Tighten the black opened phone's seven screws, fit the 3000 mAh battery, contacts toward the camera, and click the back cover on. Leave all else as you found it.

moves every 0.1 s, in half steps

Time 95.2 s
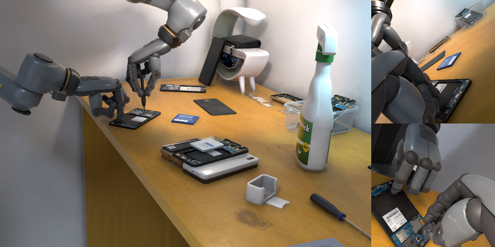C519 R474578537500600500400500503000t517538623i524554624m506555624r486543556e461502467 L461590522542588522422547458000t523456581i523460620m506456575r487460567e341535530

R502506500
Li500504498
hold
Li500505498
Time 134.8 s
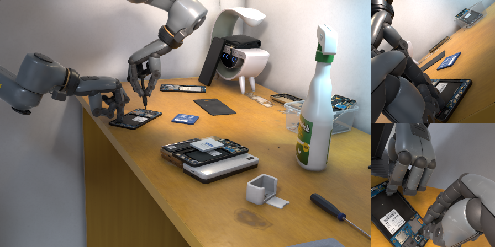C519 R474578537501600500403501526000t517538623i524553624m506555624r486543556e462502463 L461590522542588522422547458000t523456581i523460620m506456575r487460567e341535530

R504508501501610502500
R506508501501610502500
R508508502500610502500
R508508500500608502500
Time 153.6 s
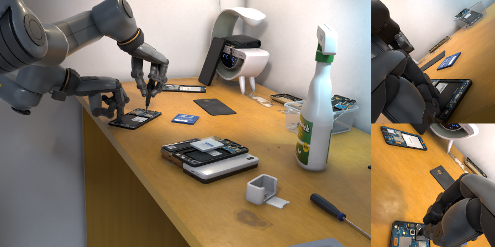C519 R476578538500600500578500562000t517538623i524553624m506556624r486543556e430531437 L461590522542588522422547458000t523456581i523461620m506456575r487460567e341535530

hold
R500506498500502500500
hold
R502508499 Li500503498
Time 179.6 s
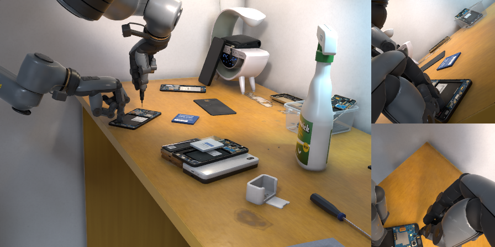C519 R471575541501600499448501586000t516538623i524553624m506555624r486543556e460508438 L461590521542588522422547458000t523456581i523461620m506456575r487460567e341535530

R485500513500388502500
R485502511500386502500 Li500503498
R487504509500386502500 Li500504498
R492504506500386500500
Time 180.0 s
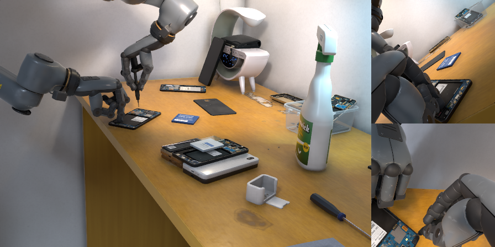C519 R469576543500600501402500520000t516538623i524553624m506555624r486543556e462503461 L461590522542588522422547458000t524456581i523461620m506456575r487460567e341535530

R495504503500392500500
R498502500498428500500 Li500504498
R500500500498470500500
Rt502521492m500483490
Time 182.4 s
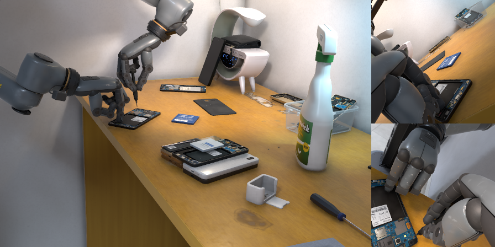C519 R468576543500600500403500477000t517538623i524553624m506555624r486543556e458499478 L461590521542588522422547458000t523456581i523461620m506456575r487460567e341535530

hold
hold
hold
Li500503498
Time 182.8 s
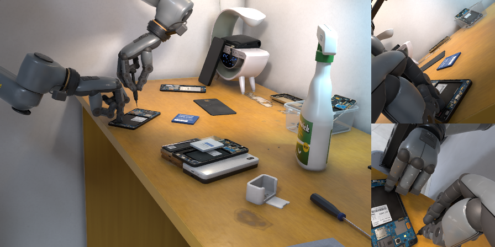C519 R468576543500600500403500477000t517538623i524553624m506555624r486543556e458499478 L461590521542588522422547458000t523456581i523461619m506456575r487460567e341535530

hold
hold
hold
hold
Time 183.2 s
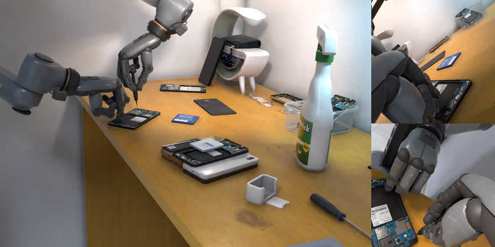C519 R468576543500600500403500477000t517538623i524553624m506555624r486543556e458499478 L461590522542588522422547458000t523456581i523462619m506456575r487460567e341535530

hold
Li500503499
Li500504498
hold
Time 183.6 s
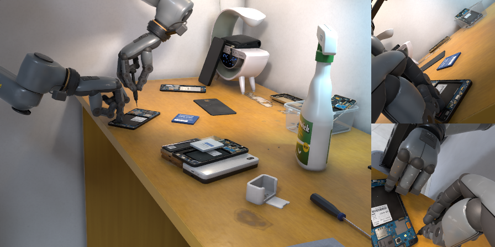C519 R468576543500600500403500477000t517538623i524553624m506555624r486543556e458499478 L461590521542588522422547458000t523456581i523462619m506456575r487460567e341535530

hold
hold
hold
hold
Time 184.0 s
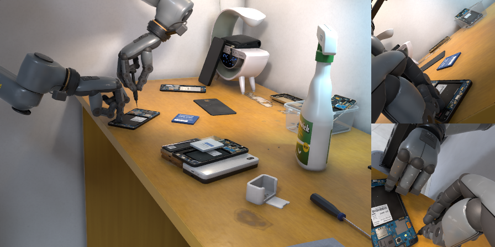C519 R468576543500600500403500477000t517538623i524553624m506555624r486543556e458499478 L461590522542588522422547458000t523456581i523462619m506456575r487460567e341535530

hold
hold
Li500503499
hold
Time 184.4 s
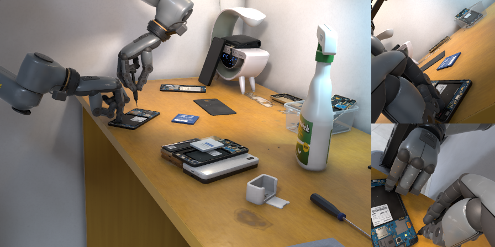C519 R468576543500600500403500477000t517538623i524553624m506555624r486543556e458499478 L461590521542588522422547458000t523456581i523462619m506456575r487460567e341535530

hold
Li500503498
Li500503498
Li500502499
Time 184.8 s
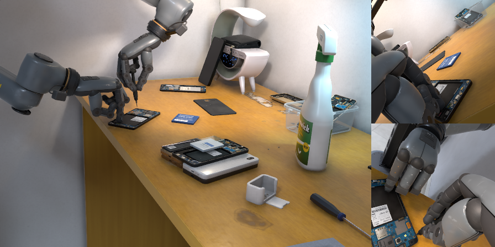C519 R468576543500600500403500477000t517538623i524553624m506555624r486543556e458499478 L461590521542588522422547458000t523456581i523462619m506456575r487460567e341535530

R501504502
R501508504
R499510504
R499508504 Li500502499
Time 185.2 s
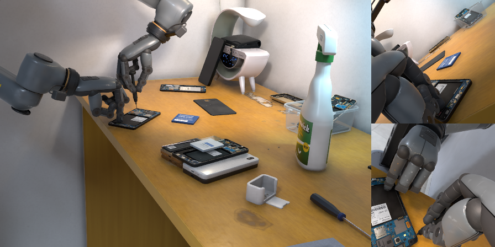C519 R468577543500600500403500477000t517538623i524553624m506555624r486543556e457499479 L461590521542588522422547458000t523456581i523461620m506456575r487460567e341536530

R500508502
R500506502 Li500501499
hold
hold
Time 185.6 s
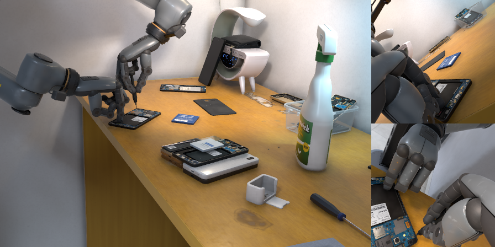C519 R467578544500600500403500477000t517538623i524553624m506555624r486543556e456499479 L461590521542588522422547458000t523456581i523460620m506456575r487460567e341535530

R502506500
Li500502499
Li500503499
hold
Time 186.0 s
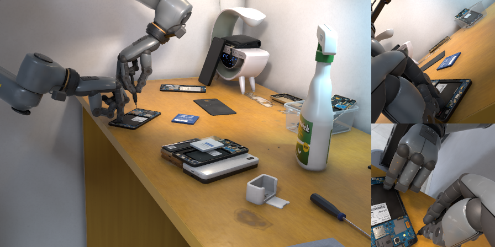C519 R467578544500600500403500477000t517538623i524553624m506555624r486543556e456499479 L461590521542588522422547458000t524456581i523460620m506456575r487460567e341535530

hold
Li500503498
hold
hold
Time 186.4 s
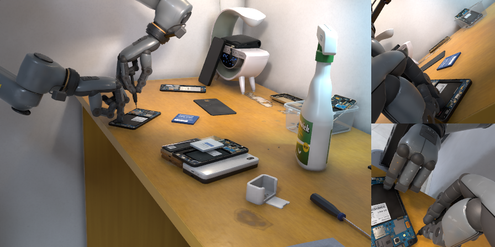C519 R467578544500600500403500477000t517538623i524553624m506555624r486543556e456499479 L461590521542588522422547458000t523456581i523460620m506456575r487460567e341535530

hold
hold
Li500504498
hold
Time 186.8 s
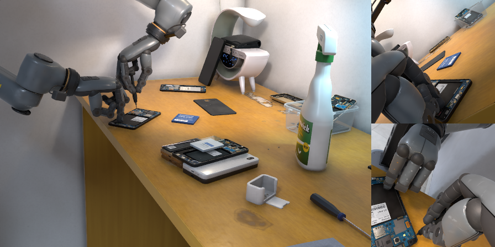C519 R467578544500600500403500477000t517538623i524553624m506555624r486543556e456499479 L461590522542588522422547458000t524456581i523460620m506456575r487460567e341535530

hold
Li500504498
hold
Li500504498
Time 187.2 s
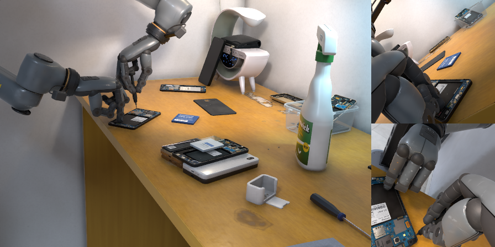C519 R467578544500600500403500477000t517538623i524553624m506555624r486543556e456499479 L461590522542588522422547458000t524456581i523461620m506456575r487460567e341535530

hold
Li500505498
hold
hold
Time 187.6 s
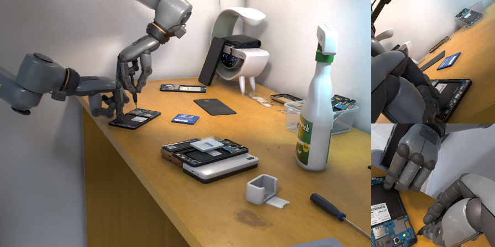C519 R467578544500600500403500477000t517538623i524553624m506555624r486543556e456499479 L461590521542588522422547458000t523457581i523460621m506456575r487460567e341535530

Li500504497
hold
Li500504498
hold
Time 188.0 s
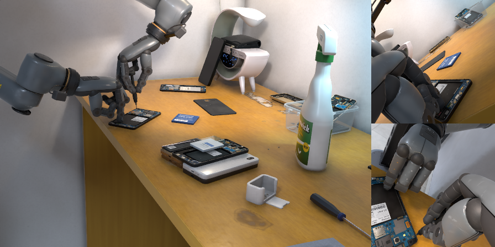C519 R467578544500600500403500477000t517538623i524553624m506555624r486543556e456499479 L461590522542588522422547458000t523456581i523461620m506456575r487460567e341535530

hold
hold
Rt501522491i500494498 Li500503498
hold
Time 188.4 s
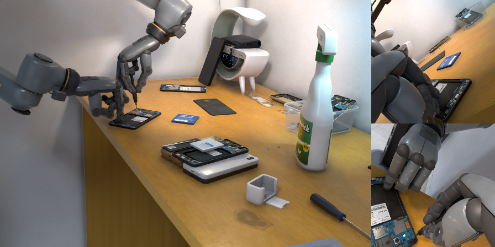C519 R467578544500600500403500477000t517538623i524553624m506555624r486543556e456499479 L461590521542588522422547458000t523456581i523460620m506456575r487460567e341535530

hold
hold
hold
hold
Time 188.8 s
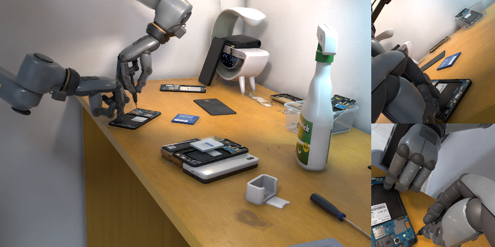C519 R467578544500600500403500477000t517538623i524553624m506556624r486543556e456499479 L461590522542588522422547458000t523456581i523460620m506456575r487460567e341535530

hold
hold
hold
hold
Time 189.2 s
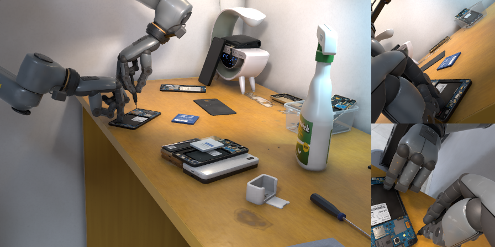C519 R467578544500600500403500477000t517538623i524553624m506556624r486543556e456499479 L461590522542588522422547458000t523456581i523460620m506456575r487460567e341535530

Li500504498
hold
hold
hold
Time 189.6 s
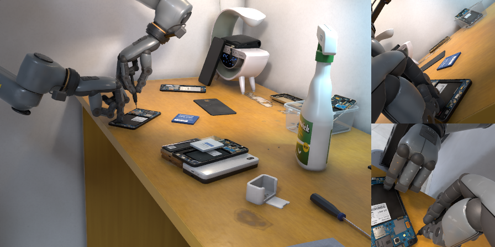C519 R467578544500600500403500477000t517538623i524553624m506556624r486543556e456499479 L461590522542588522422547458000t523456581i523460620m506456575r487460567e341535530

hold
hold
hold
Li500504498
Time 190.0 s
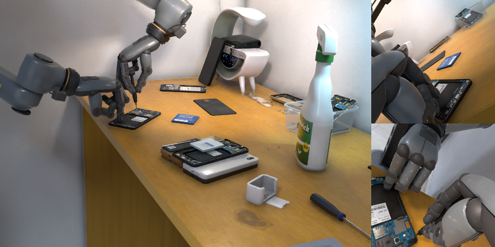C519 R467578544500600500403500477000t517538623i524553624m506556624r486543556e456499479 L461590522542588522422547458000t523456581i523460620m506456575r487460567e341535530

R500506500500504502500
R500506502500528502500
R501508502500558500500
R501508502500584500500e526524409
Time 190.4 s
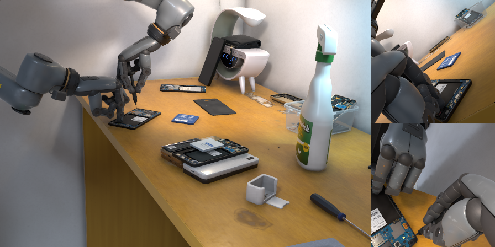C519 R467578544501600500400501505000t517538623i524553624m506556624r486543556e458501474 L461590522542588522422547458000t523456581i523460620m506456575r487460567e341535530

R503508503501600502500
R503508503501606502500
R506508501501608502500
R506508501502608500500
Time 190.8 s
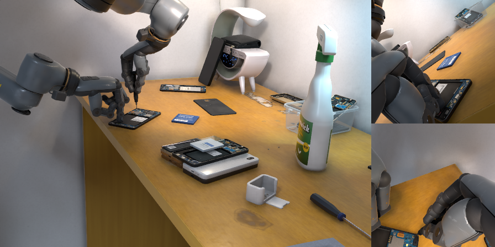C519 R468578545501600499425501566000t517538623i524553624m506556624r486543556e461507452 L461590522542588522422547458000t523456581i523460620m506456575r487460567e341535530

R506510501502606500500
R504508501501602502500
R504508501501602502500
R506508501502604500500e419574468
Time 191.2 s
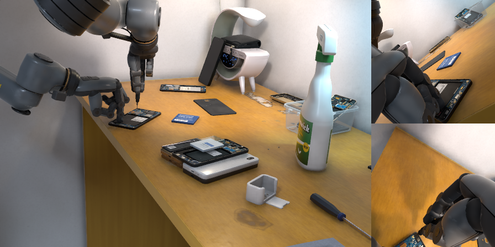C519 R469578546500600499501501600000t517538623i524553624m506556624r486543556e455514437 L461590521542588522422547458000t523456581i523461620m506456575r487460567e341535530

R506508501502608500500
R506508499502610500500
R506508499500610500500
R507508498500608500500
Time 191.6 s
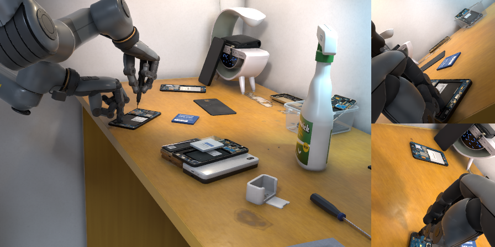C519 R470578546499600500565500576000t517538623i524553624m506556624r486543556e434530440 L461590521542588522422547458000t523456581i523460620m506456575r487460567e341535530

R505508497498608500500e435526567
R501508496498610500500t501521491i500493497m500484491e483500570
R501508496498606500500e520482571 Li500503498
R503508497499574498500e523482551
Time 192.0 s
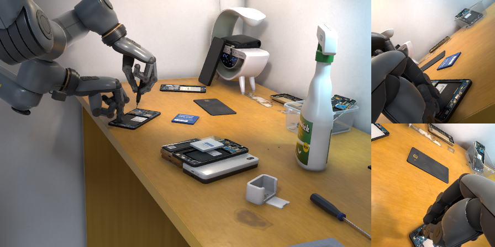C519 R470578545500600500600500501000t517538623i524553624m506556624r486543556e428531454 L461590522542588522423547458000t523456581i523461620m506456575r487460567e341535530

Re511492523
R502506499500508500500
Li500503499
hold
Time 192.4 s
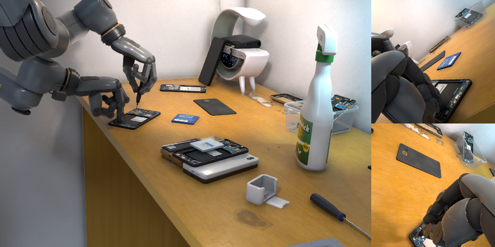C519 R470578545501600500600499494000t517538623i524553624m506556624r486543556e430530457 L461590522542588522422547458000t523456581i523461620m506456575r487460567e341535530

Li500504498
hold
hold
hold
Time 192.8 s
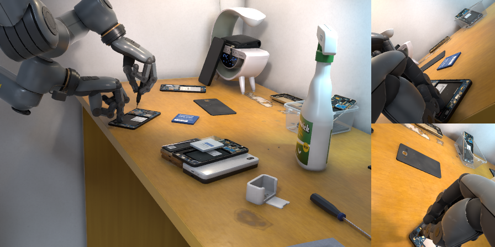C519 R470578545501600500600499494000t517538623i524553624m506556624r486543556e430530457 L461590522542588522422547458000t523456581i523461620m506456575r487460567e341535530

Li500503498
hold
hold
hold
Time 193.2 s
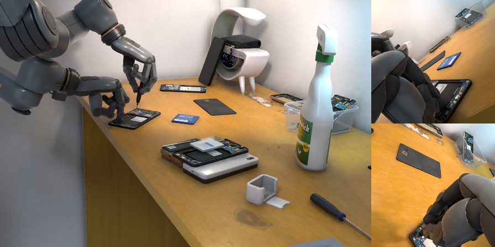C519 R470578545501600500600499494000t517538623i524553624m506556624r486543556e430530457 L461590522542588522422547458000t523456581i523461620m506456575r487460567e341535530

Li500504498
hold
hold
Li500504498
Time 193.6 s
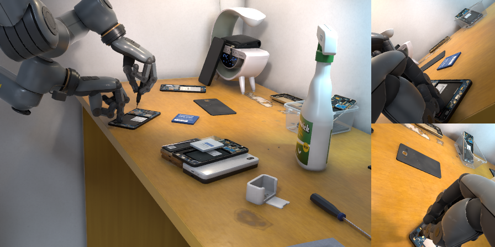C519 R470578545501600500600499494000t517538623i524553624m506556624r486543556e430530457 L461590522542588522422547458000t523456581i523461620m506456575r487460567e341535530

hold
hold
hold
Li500505498
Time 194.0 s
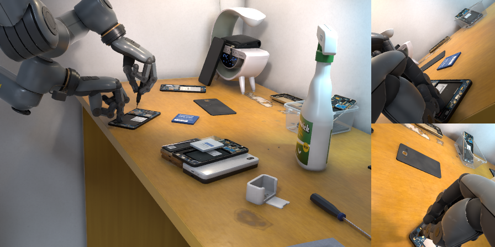C519 R470578545501600500600499494000t517538623i524553624m506556624r486543556e430530457 L461590522542588522422547458000t523456581i523461620m506456575r487460567e341535530

hold
hold
Li500505497
Li500505497
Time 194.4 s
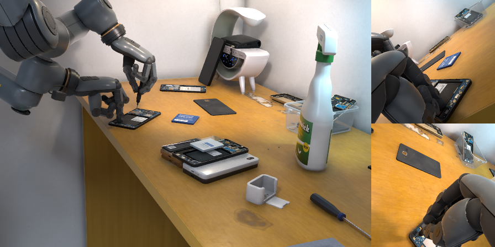C519 R470578545501600500600499494000t517538623i524553624m506556624r486543556e430530457 L461590521542588522422547458000t523457581i523460620m506456575r487460567e341535530

Li500504497
Li500503498
hold
hold
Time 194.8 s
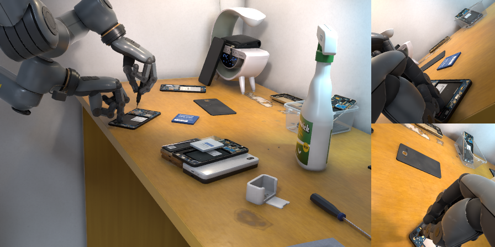C519 R470578545501600500600499494000t517538623i524553624m506556624r486543556e430530457 L461590522542588522422547458000t523456581i523460620m506456575r487460567e341535530

hold
hold
Li500504498
hold
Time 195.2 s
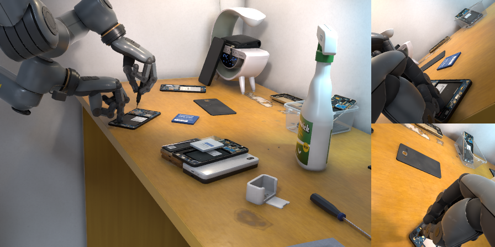C519 R470578545501600500600499494000t517538623i524553624m506556624r486543556e430530457 L461590522542588522422547458000t523456581i523460620m506456575r487460567e341535530

hold
hold
Li500504498
hold
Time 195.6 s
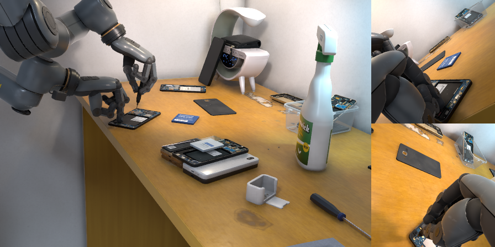C519 R470578545501600500600499494000t517538623i524553624m506556624r486543556e430530457 L461590522542588522422547458000t523456581i523461620m506456575r487460567e341535530

R500500500
R502488500
R504486501500486500500
R504490501500464500500
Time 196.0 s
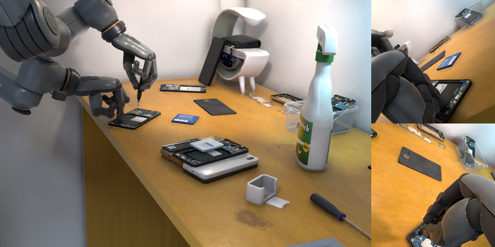C519 R470576545501600500600499502000t517538623i524553624m506556624r486543556e430530456 L461590522542588522422547458000t523456581i523461620m506456575r487460567e341535530

R501498502500436500500
R501498504500410500500e553482426
R501500504500396500500
R501500502500392500500
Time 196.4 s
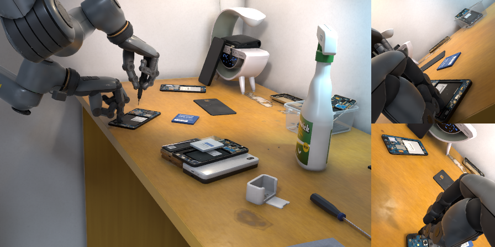C519 R470575546501600500578500563000t517538623i524553624m506556624r486543556e440527442 L461590522542588522422547458000t523456581i523461620m506456575r487460567e341535530

R500500502500390500500e579440443
R498498501500390502500
R498498500501396502500
R498498500501402502500
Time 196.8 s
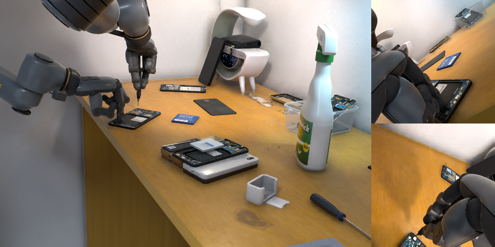C519 R469575545501600500510500599000t517538623i524553624m506556624r486543556e457512434 L461590521542588522422547458000t523456581i523461620m506456575r487460567e341536530

R498500500500408502500
R500500498500412502500
R500500498500412502500
R499500498500406500500
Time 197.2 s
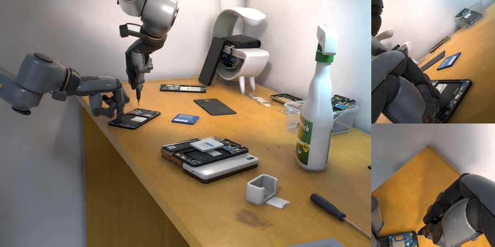C519 R469576544501600500447501585000t517538623i524553624m506556624r486543556e468498442 L461590521542588522422547458000t523456581i523461620m506456575r487460567e341536530

R496500499500398502500
R496500499500392502500 Li500503498
R496500499500390502500
R499502498498388501500
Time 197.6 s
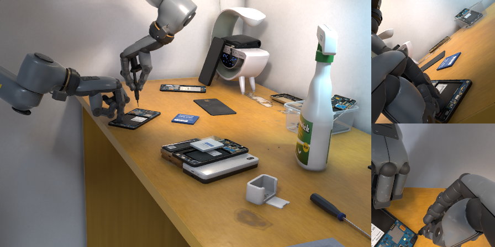C519 R468576544501600501403500523000t517538623i524553624m506556624r486543556e466497462 L461590522542588522422547458000t523456581i523461619m506456575r487460567e341536530

R501502496498390500500
R500500498498422500500
R500498500496466501500
Li500504498
